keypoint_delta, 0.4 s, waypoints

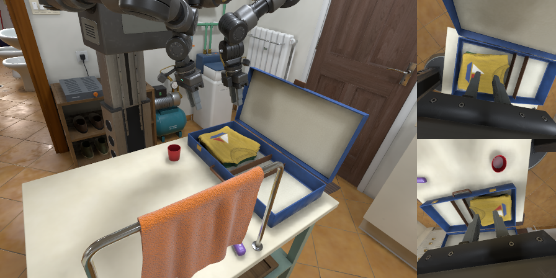R -20 372 797, 28 96 4, -54 12 83, 28. L 145 399 917, 23 97 0, 54 -12 -83, 28. Base. Camera 624, 4 54 84, 100 -7 0

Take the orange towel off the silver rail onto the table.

R512447455477508499476502499 L518451461483506505482501504 B500500500
